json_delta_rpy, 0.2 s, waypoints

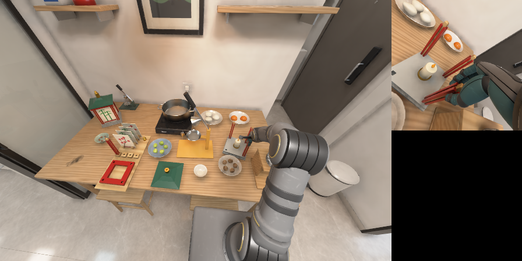R 551 -109 165, -1 -1 -100, 96 -29 -1, 16, tips 13 24 105, 20 53 106, 6 53 105. Base. Head 6 46. Camera 20 167 789, 69 7 -72, 10 -100 0

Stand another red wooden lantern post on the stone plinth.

{"arm": {"position": {"x": 0.0, "y": -0.2, "z": -0.3}, "grip": 0.26, "thumb": {"thumb_x": 0.1, "thumb_y": -1.7, "thumb_z": 0.0}, "index": {"index_x": 0.0, "index_y": 2.2, "index_z": 0.0}, "middle": {"middle_x": 0.0, "middle_y": 2.2, "middle_z": 0.1}}, "base": {"forward": 0.0, "left": -0.2, "turn_left": 0.0}}
